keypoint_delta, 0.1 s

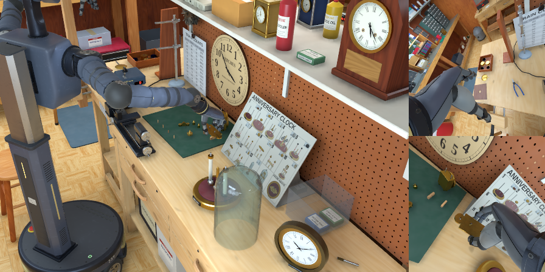R 38 966 1550, 2 100 1, 85 -2 53, 39, tips 15 19 124, 24 73 126, 7 74 125, -10 42 56, -22 42 51. L -581 655 2196, 0 100 0, -48 0 -88, 96, tips 15 12 123, 21 -106 124, 4 -106 125, -13 -107 122, -28 -104 102. Base. Camera 1111, 0 54 84, 100 0 0

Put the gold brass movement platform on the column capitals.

R503481450515500506490501490t501512498i499493499m500495499r499499501l501499501 L500500500499499500499499500 B500500500
